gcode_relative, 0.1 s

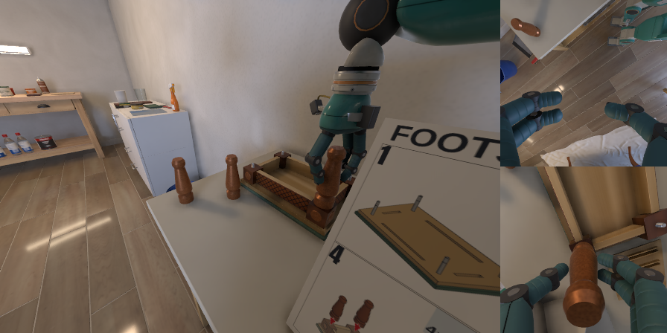R 483 -158 900, 0 -1 -100, 41 -91 0, 36, tips 0 -28 145, 12 26 147, -12 25 147. L 362 302 1105, 0 0 -100, -100 -4 0, 48, tips 0 33 130, 12 -32 131, -12 -32 130. Base. Head 0 28. Camera 199 0 1068, 88 0 -47, 0 -100 0

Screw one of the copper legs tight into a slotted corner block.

T1 G91 G1 X-0.5 Y-0.7 Z-0.3 A0.1 B0.1 C11.5 S38.7
T1 M100 (thumb) 0.0 -1.0 0.8
